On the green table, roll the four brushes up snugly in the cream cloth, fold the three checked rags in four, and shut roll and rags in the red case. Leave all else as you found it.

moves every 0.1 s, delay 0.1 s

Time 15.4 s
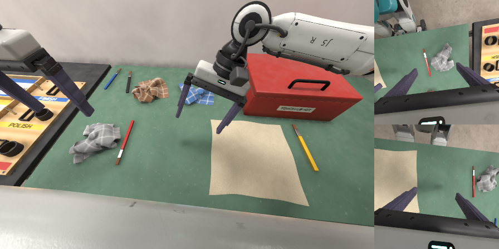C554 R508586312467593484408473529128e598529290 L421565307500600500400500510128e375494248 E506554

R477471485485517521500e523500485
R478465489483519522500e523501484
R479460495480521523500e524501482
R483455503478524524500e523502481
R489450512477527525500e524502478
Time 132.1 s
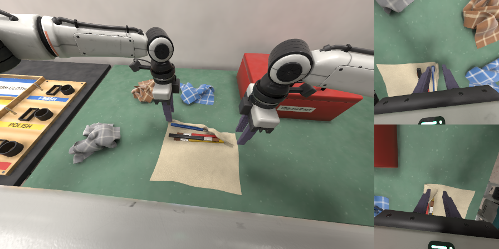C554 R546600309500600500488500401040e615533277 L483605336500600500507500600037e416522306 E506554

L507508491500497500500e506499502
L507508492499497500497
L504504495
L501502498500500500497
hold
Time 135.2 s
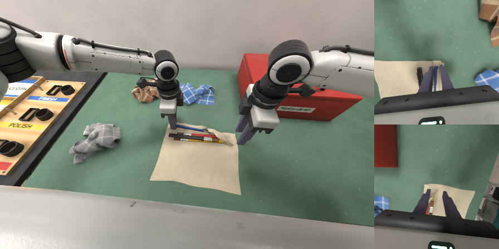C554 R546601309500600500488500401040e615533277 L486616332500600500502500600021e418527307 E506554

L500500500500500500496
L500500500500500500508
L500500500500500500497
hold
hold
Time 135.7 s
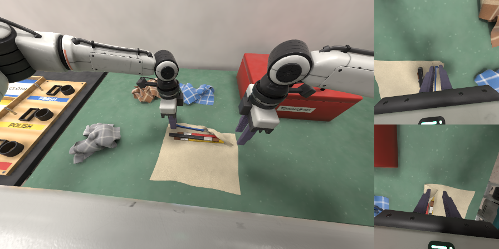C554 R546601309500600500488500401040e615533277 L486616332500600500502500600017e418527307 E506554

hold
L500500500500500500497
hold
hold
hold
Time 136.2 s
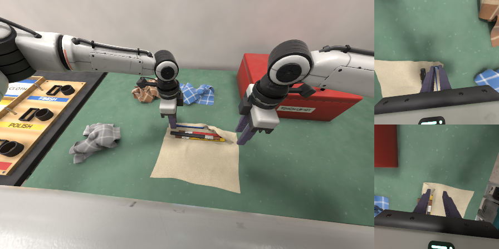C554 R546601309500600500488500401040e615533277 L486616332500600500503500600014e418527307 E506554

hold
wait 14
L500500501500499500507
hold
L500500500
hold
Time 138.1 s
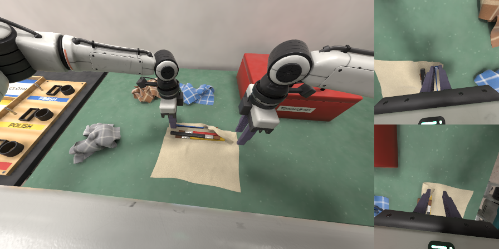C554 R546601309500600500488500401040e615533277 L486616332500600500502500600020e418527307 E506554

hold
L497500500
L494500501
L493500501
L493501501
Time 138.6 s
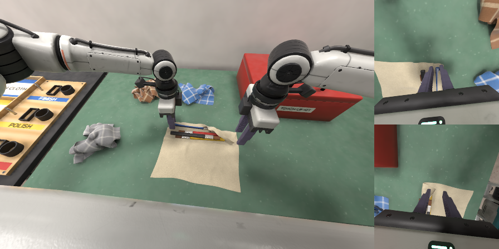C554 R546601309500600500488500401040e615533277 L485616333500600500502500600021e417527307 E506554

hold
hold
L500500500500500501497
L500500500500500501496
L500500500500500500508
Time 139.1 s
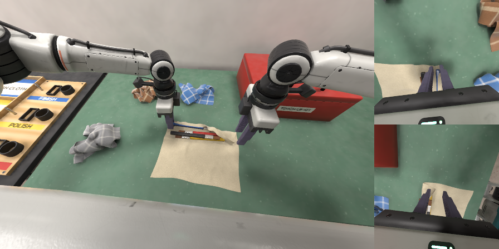C554 R546601309500600500488500401040e615533277 L483616333500600500502500600021e416527307 E506554

L500500500500500499497
hold
hold
hold
L500500500500500501497
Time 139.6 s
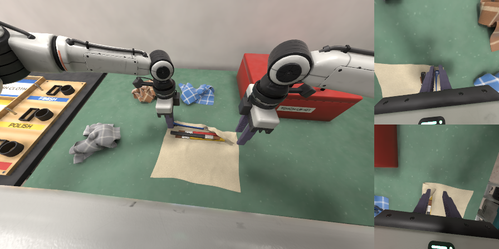C554 R546601309500600500488500401040e615533277 L483616333500600500502500600015e416527307 E506554

hold
hold
hold
hold
hold
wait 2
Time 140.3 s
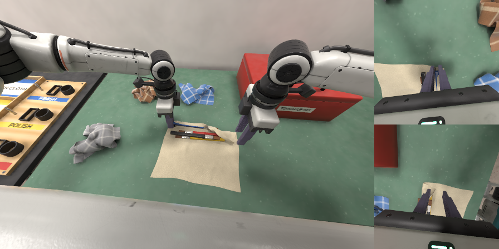C554 R546601309500600500488500401040e615533277 L483616333500600500502500600013e416527307 E506554

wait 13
L497500501
L494499501
L492499501
L492499502500500499500
L493500502
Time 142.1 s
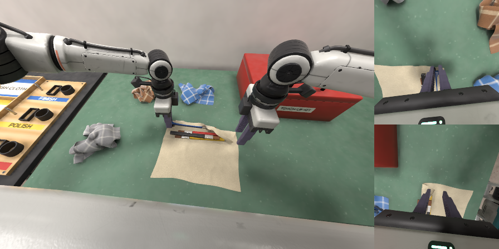C554 R546601309500600500488500401040e615533277 L481616333500600500502500600013e414527306 E506554

L493500501
L493500501
L492500501e496497498
L492500501e496497498
L493499501e496498498
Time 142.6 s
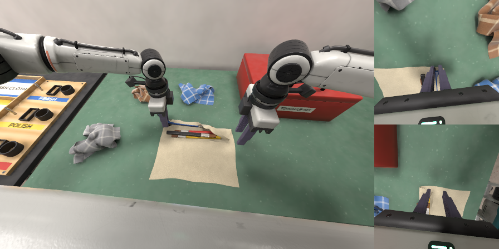C554 R546601309500600500488500401040e615533277 L477616334500600500502500600013e411527305 E506554

L493499501
L493500501
L496500501
hold
hold
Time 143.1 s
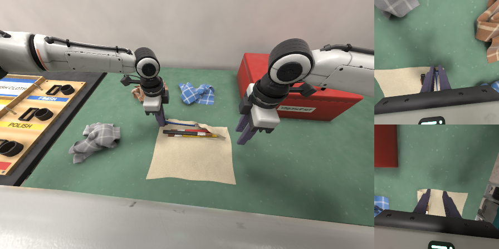C554 R546600309500600500488500401040e615533277 L474615334501600500502500600013e408526304 E506554

hold
R495503507500499500494
R491507514500499500487
R489508517
R489508516500500500481
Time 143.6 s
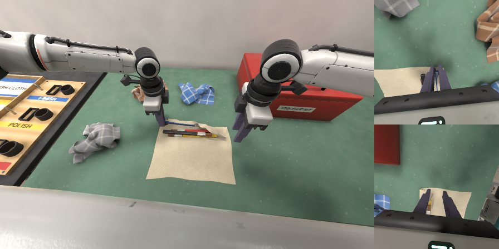C554 R544602313500600500489500401038e612533279 L474615334500600500502500600013e408526304 E506554

R489508516
R489508516501500500493
R490507516
R491508515
R494511509
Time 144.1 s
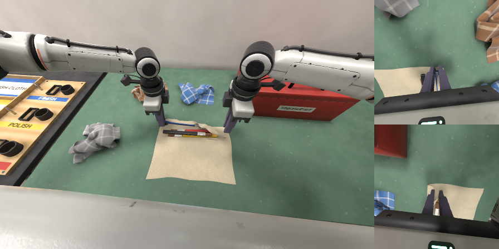C554 R538606321500600500489500401014e605536285 L474615334500600500502500600013e408526304 E506554

R497513503e497501502
R500514501e498503501
R500512500
R500508499
hold
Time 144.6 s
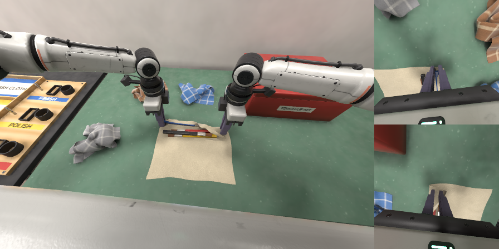C554 R537613323500600500489500401014e602538287 L474615334500600500502500600013e408526304 E506554

hold
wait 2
R500502500
R500503500
R500504500
R500503500
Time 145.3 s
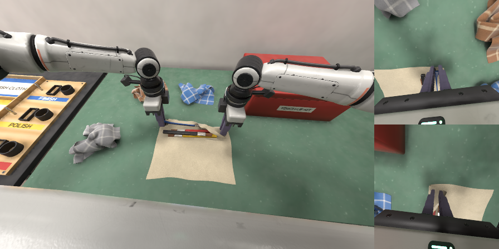C554 R537615323500600500489500401014e602539287 L474615334500600500502500600013e408526304 E506554

R500503500
R500503500
R500504500
R500504500
R500503500
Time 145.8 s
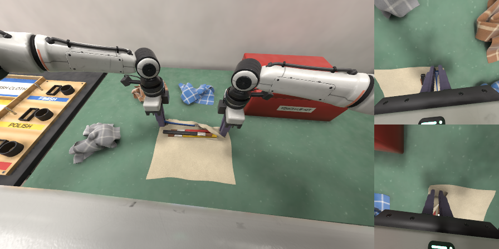C554 R537617323500600500489500401014e602540287 L474615334500600500502500600013e408526304 E506554

R500503500
R500504500
R500504500499501500500
R500500500500500500500
hold
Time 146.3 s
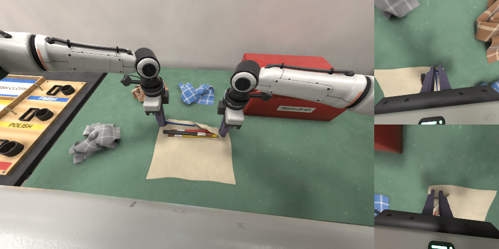C554 R537617323500600500489500401014e602541287 L474615335500600500502500600013e408526304 E506554

R500500500500500500500
hold
hold
hold
R500501500
R500502500
R500502500
R500503500
hold
hold
R500504500
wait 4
R500503500
hold
L500500500500500500497
L500500500500500500497
L500500501500500500497
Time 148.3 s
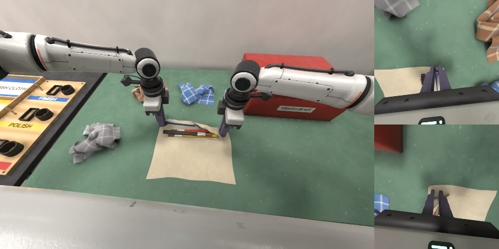C554 R537617323500600500489500401014e602541287 L474615334500600500502500600013e408526304 E506554

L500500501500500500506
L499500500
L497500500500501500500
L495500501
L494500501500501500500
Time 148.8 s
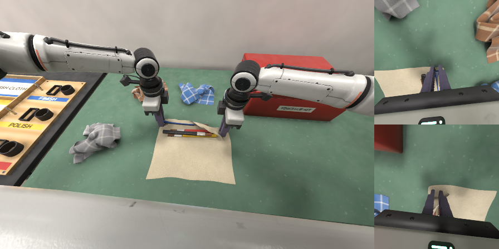C554 R537617323500600500489500401014e602541287 L473615335501600500503500600013e408526304 E506554

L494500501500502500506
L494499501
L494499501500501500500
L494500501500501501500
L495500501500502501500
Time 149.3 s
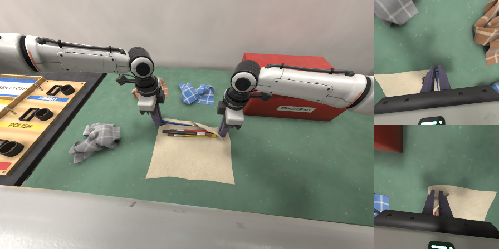C554 R537617323500600500489500401014e602541287 L470615335501600500505500600013e405526302 E506554

L495500501500502500506
L494500501
L494500500500501500506
L494500500500502500500
L494499501
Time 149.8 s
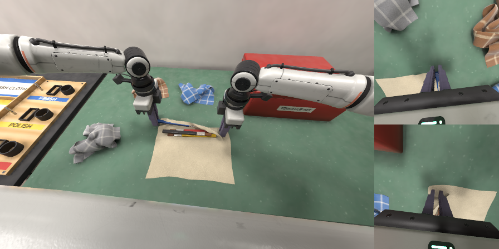C554 R537617323500600500489500401014e602541287 L467615335500600500508500600012e403526301 E506554

L494499501500501501500
L494500501500502501500
L494500501
R502504499 L495500501
hold
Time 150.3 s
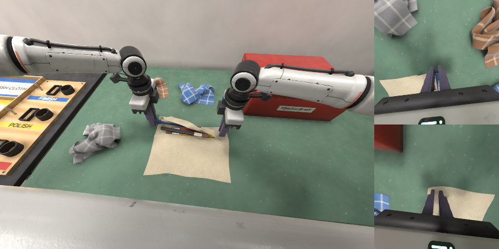C554 R536617323500600501489501401014e602541287 L464614335501600500511500599012e401526300 E506554

R503504499
hold
hold
hold
R503505500
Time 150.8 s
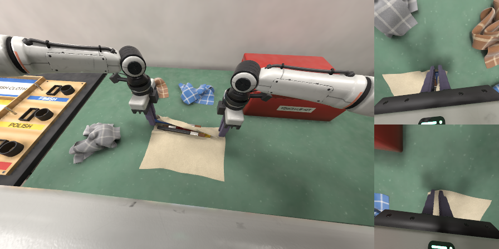C554 R536617323499600501489501401014e602541287 L464614335501600500511500599012e401526300 E506554

hold
hold
R503504499
hold
R503505499
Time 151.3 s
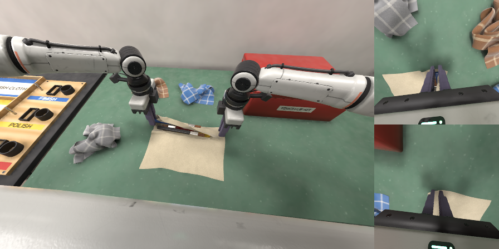C554 R536617323499600501489500401014e602541287 L464614335500600500511500599012e401526300 E506554

hold
hold
hold
hold
hold
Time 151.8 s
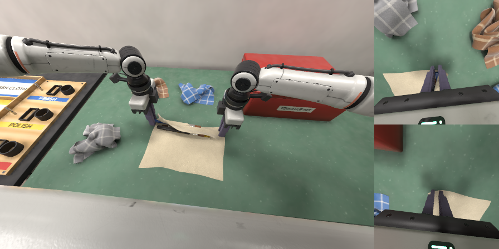C554 R536617323499600501489501401014e602541287 L464614335500600500511500599012e401526300 E506554

hold
hold
R503504499
hold
R503505499
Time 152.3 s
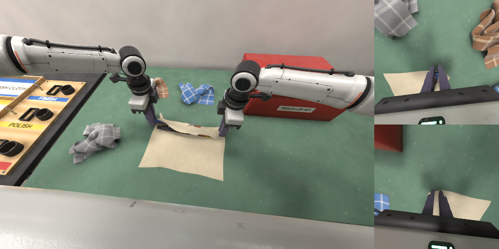C554 R536617323499600501489500401014e602541287 L464614335500600500511500599012e401526300 E506554

hold
hold
hold
hold
hold
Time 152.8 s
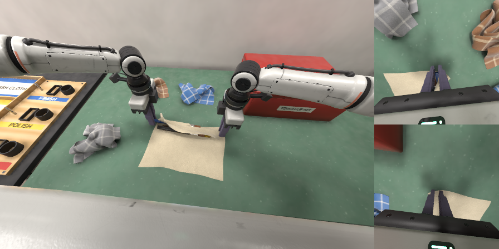C554 R536617323499600501489501401014e602541287 L464614335500600500511500599012e401526300 E506554

L502502500
L503503500
L504503500
L501502501499500501510
L499501501
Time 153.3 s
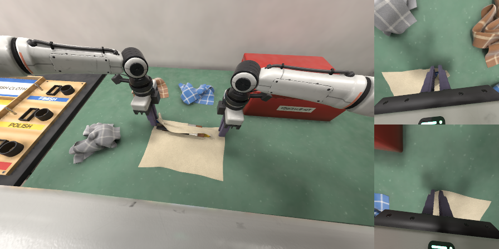C554 R536617323499600501489501401014e602541287 L466615335500600500511500599012e402527301 E506554

L499501500500500501514
hold
hold
hold
R502504499 L500499500
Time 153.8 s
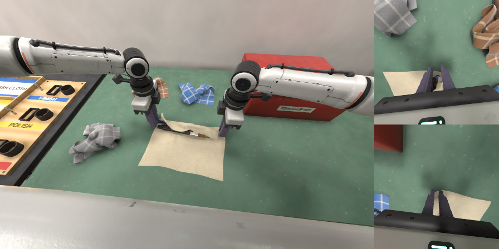C554 R537617323500600501489501401014e602541287 L465616335499600500511500599026e402527301 E506554

L499495500
L498491501
L497488501500500500503
L496488501
L496489501e497492497
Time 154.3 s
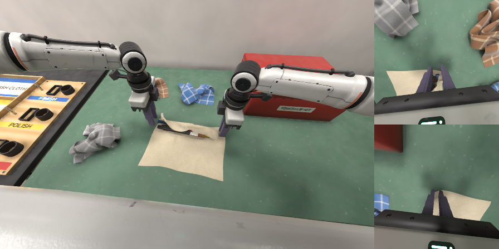C554 R537617323500600501489501401014e602541287 L464611335499600500511500599026e401525300 E506554

L497490500
L499494500
L500498501
hold
L500500500
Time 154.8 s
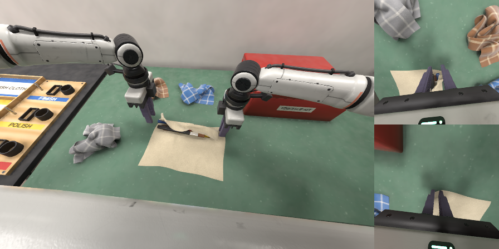C554 R537617323500600501489501401014e602541287 L463608336499600500511500599029e400523299 E506554

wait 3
L503498503500500500507
L507496505500500500514
L508495505
L507495505500500499512
L507495506
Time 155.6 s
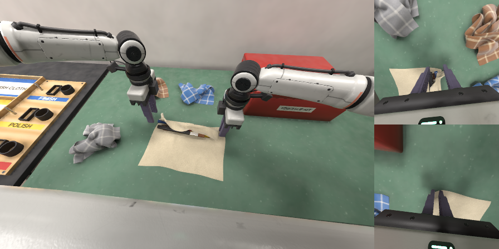C554 R537617323500600501489501401014e602541287 L465606337499600500511500599043e402522300 E506554

L507495506
L505497503500501500500
hold
hold
L501500502500492500500
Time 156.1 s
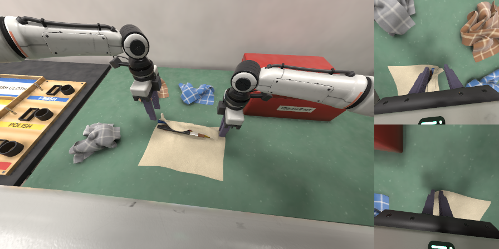C554 R537617323500600501489501401014e602541287 L468604339500600500512500599050e404522301 E506554

L502500503500483500500
L503500503500481500500
L503500502500481500500e505496502
L503499502499481500500
L503499503500481500497
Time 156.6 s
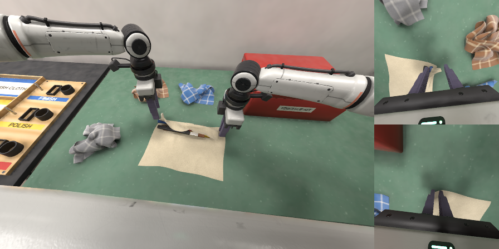C554 R537617323500600501489501401014e602541287 L469604340500600500485500599050e406521302 E506554

L502500503500481500497
L502500503500481500500
L503499503500481500497
L503499503500481500500
L502499503500481500500e504496501
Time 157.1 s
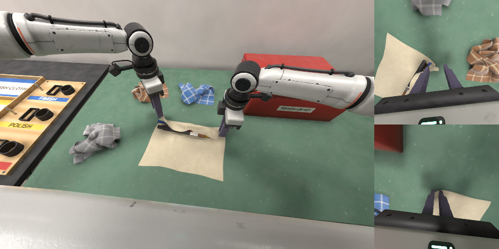C554 R537618323500600501489501401014e602541287 L470604341500600500450500587047e408521303 E506554

L502500502500481500500
L503500502500482500500
L503499503500482500500
L503499503500481500500
L502499503500481500500
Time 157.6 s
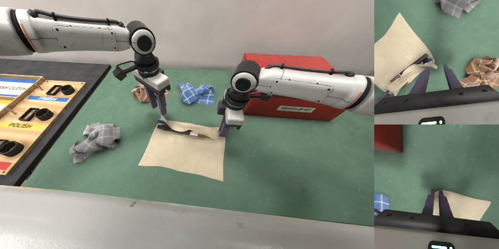C554 R537617323500600501489501401014e602541287 L472603343500600500423500564047e409520303 E506554

L502500503500481500500e506496502
L502501503500483500500
L502507502500489500500
L501514500
L500518500
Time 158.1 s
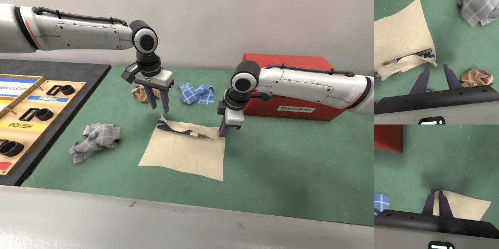C554 R537618323500600501489501401014e602541287 L473604344500600500407500536047e411519304 E506554

L500518500
L500518500
L500516500
L500510501
hold
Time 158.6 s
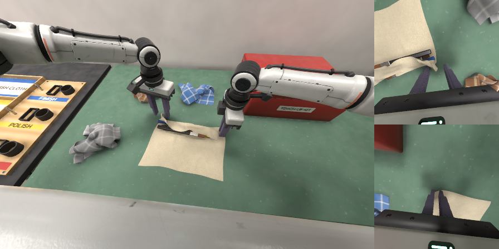C554 R537618323500600501489501401014e602541287 L473614344500600500407500536047e412524305 E506554

hold
L500500499500500500494
hold
hold
hold
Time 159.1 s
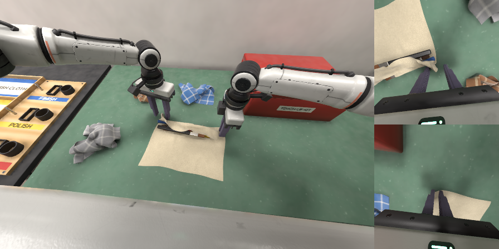C554 R537618323500600501489501401014e602541287 L473614344500600500407500536047e412524305 E506554

L500500501500500500495
hold
hold
L500501500499500500494
hold
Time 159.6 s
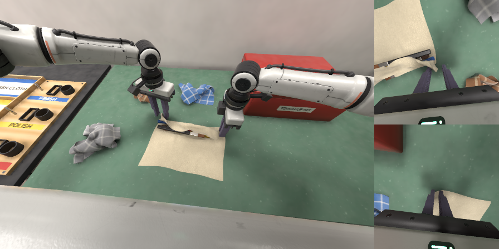C554 R537618323500600501489501401014e602541287 L473614344500600500407500536036e412524305 E506554

hold
L501500500
L501500500500500500494
hold
L500500500500500500494
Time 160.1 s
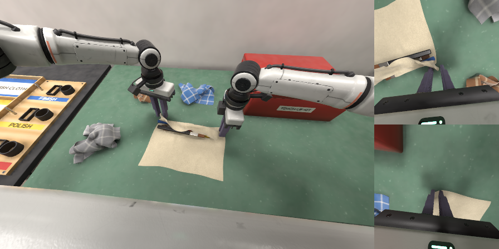C554 R537618323500600501489501401014e602541287 L473614344500600500407501536024e412525305 E506554

hold
hold
hold
L500500501500500500494
hold
L500501500500500500497
